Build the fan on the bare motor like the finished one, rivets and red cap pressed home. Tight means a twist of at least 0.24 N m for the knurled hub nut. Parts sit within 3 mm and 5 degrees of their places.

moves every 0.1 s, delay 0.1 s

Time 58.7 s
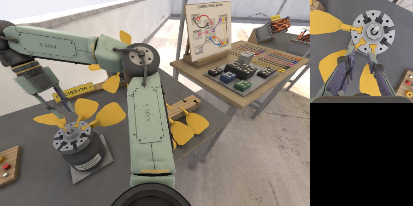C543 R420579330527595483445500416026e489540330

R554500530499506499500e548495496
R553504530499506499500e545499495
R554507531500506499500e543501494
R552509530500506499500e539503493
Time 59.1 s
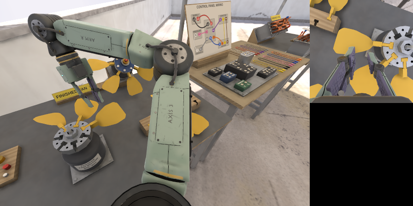C543 R443579343526594479438500422026e510537329

R552510529499507499500e537504492
R553510530499507498500e534504491
R553510530500507498500e530504491
R552511530500507499500e527504491
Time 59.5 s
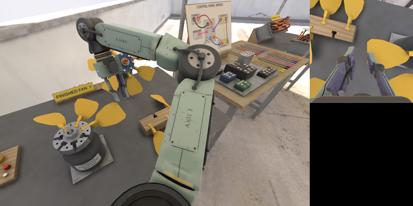C543 R466583355525594475430500428026e526539325

R552512530500506499500e524505492
R552513530500506499500e521507493
R552516529500506499500e518509495
R550519528499506499500
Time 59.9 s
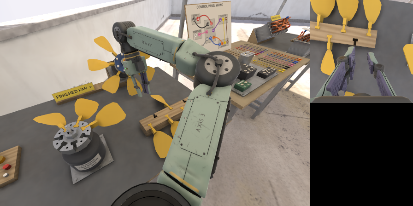C543 R488589368523593472424500436026e537541322

R549524528499506499500
R545529527500506499500e508507498
R540536523501505499500e506508500
R533540519501504499500e506515502
